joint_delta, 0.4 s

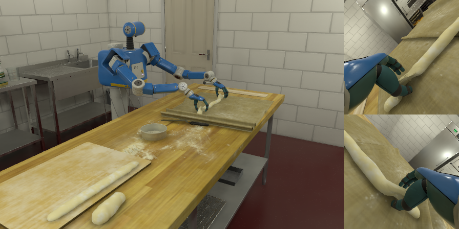R joints 56 29 -48 67 30 -48 39, 775 -95 23, 24 4 -97, 95 18 24, 47, tips 15 16 124, 21 78 125, 4 78 125. L joints 43 38 -21 64 45 -46 2, 774 300 23, 24 -4 -97, -96 17 -24, 48, tips 15 -15 124, 21 -78 125, 4 -78 125. Torso joints 649. Base. Camera 1665 -1998 739, -49 81 -34, 86 51 -1

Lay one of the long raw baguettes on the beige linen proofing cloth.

R507513505525510477501504t500497500i500501500m500500500 L503512505526499476513503t500504500i500500500m500500500 B500500500
